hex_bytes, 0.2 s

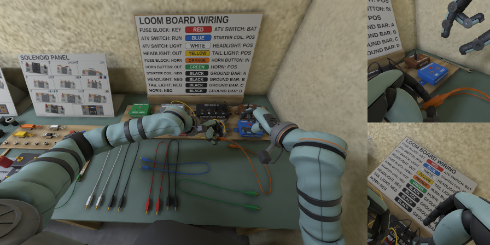R 179 348 309, -29 83 48, -8 -52 85, 13, tips 13 22 104, 13 57 105, 5 37 63. L 123 438 305, 59 71 -38, -50 -4 -86, 0, tips 14 -30 89, 16 -47 91, 5 -38 53. Base. Head 14 43. Camera 545, -2 74 67, 100 2 0

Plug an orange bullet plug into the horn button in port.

9A670D8A276192F721D8A8008008008008008008008008007D685675976A9768C1FE7800800800800800800800800800800800800800800
